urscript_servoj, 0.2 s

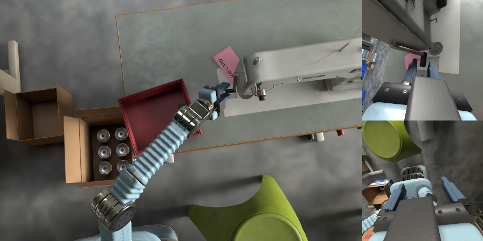R joints -57 17 -48 56 -8 115 6, 424 -202 950, 0 0 -100, 0 -100 0, 94. L joints 68 8 29 74 -15 32 -58, 493 702 847, 66 48 -58, 0 -77 -64, 29. Torso joints 235. Camera 305 423 1962, 3 18 -98, 99 -14 0
servoj([-0.9887, 0.3036, -0.8429, 0.9793, -0.1333, 2.0092, 0.1089]) # right
rq_move(0) # right
servoj([1.1784, 0.1430, 0.5141, 1.2927, -0.2555, 0.5499, -1.0111]) # left
rq_move(175) # left
set_torso([0.235])

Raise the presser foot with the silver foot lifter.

servoj([1.1703, 0.1558, 0.5107, 1.2849, -0.2700, 0.5431, -1.0017]) # left
